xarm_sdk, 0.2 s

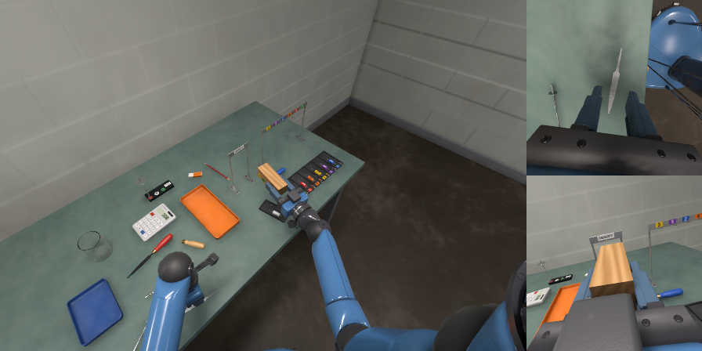R 643 -131 201, 88 46 7, 46 -89 0, 46. L 347 161 73, 0 0 -100, -92 -40 0, 36. Base. Camera 108 -11 874, 65 -9 -76, -14 -99 0
right.set_servo_cartesian([643.0, -131.0, 200.7, 0.0, -86.1, -152.3])
right.set_gripper_position(417)
left.set_servo_cartesian([346.7, 161.3, 73.5, -179.9, 0.0, -66.3])
left.set_gripper_position(322)
base.move(0.0, 0.0, 0.0)

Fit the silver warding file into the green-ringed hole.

right.set_servo_cartesian([642.9, -130.9, 201.1, 0.4, -86.0, -152.6])
right.set_gripper_position(271)
left.set_servo_cartesian([343.9, 166.2, 70.4, -179.9, 0.0, -66.3])
base.move(0.3, 0.0, 0.0)
